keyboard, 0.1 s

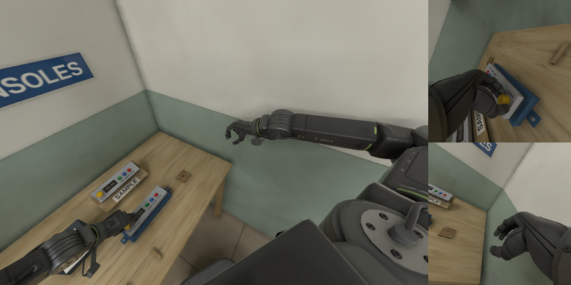R 71 396 410, -31 95 10, -62 -28 73, 20, tips 12 23 104, 20 56 106, 5 56 105, -9 34 56, -18 33 50. L -328 605 157, -18 97 18, -64 3 -76, 20, tips 12 -21 104, 20 -53 105, 5 -55 105, -9 -36 47, -19 -35 43. Base. Head -25 45. Camera 1472, 0 71 70, 100 0 0

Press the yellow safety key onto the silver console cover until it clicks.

R> x1 L> z5 thumb 0 1 0 middle 0 -2 0
